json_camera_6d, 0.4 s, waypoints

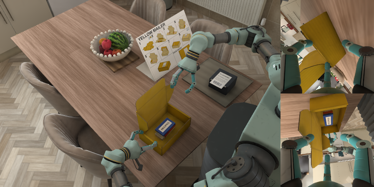R 188 -34 1193, -38 89 24, 23 34 -91, 80, tips 0 -48 147, 41 24 146, -42 24 147. L 31 242 1199, 64 -18 75, -27 86 43, 88, tips 0 52 146, 45 -26 146, -46 -26 146. Base. Camera 1127, -9 -65 -75
{"right": {"position": [0.188, -0.034, 1.193], "rotation": [0.897, 0.290, 0.333, 0.226, 0.345, -0.911], "gripper": 0.080, "thumb": [0.000, -0.048, 0.147], "index": [0.041, 0.024, 0.146], "middle": [-0.042, 0.024, 0.147]}, "left": {"position": [0.031, 0.242, 1.199], "rotation": [0.722, 0.479, -0.500, -0.272, 0.860, 0.431], "gripper": 0.088, "thumb": [0.000, 0.052, 0.146], "index": [0.045, -0.026, 0.146], "middle": [-0.046, -0.026, 0.146]}, "base": [0.000, 0.000, 0.000]}

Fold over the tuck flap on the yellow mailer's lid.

{"right": {"position": [0.120, -0.068, 1.209], "rotation": [0.803, 0.508, 0.312, 0.262, 0.169, -0.950], "gripper": 0.079, "thumb": [0.000, -0.048, 0.147], "index": [0.041, 0.024, 0.146], "middle": [-0.041, 0.024, 0.147]}, "left": {"position": [0.033, 0.256, 1.212], "rotation": [0.721, 0.477, -0.502, -0.294, 0.867, 0.402], "gripper": 0.073, "thumb": [0.000, 0.052, 0.146], "index": [0.041, -0.001, 0.144], "middle": [-0.043, -0.006, 0.145]}, "base": [0.000, 0.000, -0.001]}
